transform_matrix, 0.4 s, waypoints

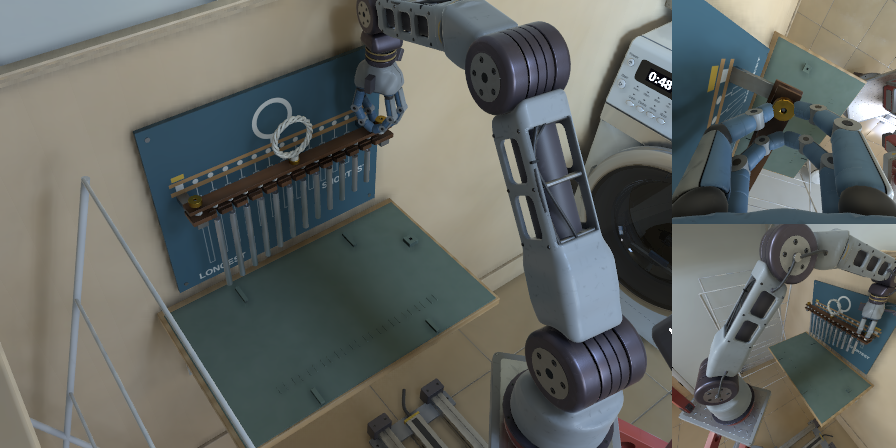R 637 -509 352, 0 0 -100, -95 31 0, 17, tips 17 -17 146, 18 17 146, -18 5 141, -18 -5 141. Base. Camera 505 582 1165, 14 -69 -71, -98 -19 -1
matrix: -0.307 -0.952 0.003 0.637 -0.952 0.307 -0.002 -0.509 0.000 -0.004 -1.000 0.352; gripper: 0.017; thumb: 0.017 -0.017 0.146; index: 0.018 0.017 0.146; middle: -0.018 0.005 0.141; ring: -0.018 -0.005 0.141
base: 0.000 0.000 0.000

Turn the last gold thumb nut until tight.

matrix: -0.530 -0.848 0.004 0.641 -0.848 0.530 -0.009 -0.511 0.006 -0.008 -1.000 0.354; gripper: 0.003; thumb: 0.018 0.014 0.128; index: 0.016 -0.027 0.117; middle: -0.018 -0.026 0.119; ring: -0.018 0.025 0.120
base: 0.000 0.000 0.001
